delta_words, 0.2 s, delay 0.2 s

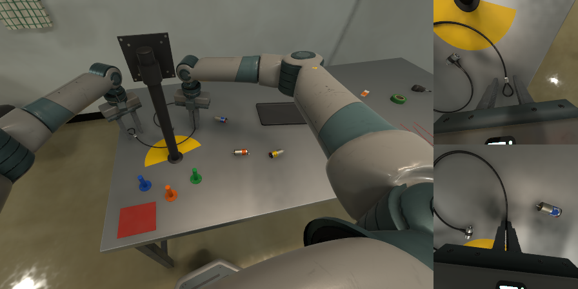R -92 568 583, -1 100 0, 99 1 -16, 4. L -344 564 533, 0 100 0, -73 0 -69, 42. Base. Head -24 50. Camera 583, 0 77 64, 100 0 0

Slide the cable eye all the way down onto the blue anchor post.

R right 0 tipaway 0 close 4 L left 1 down 7 near 1 B500500500
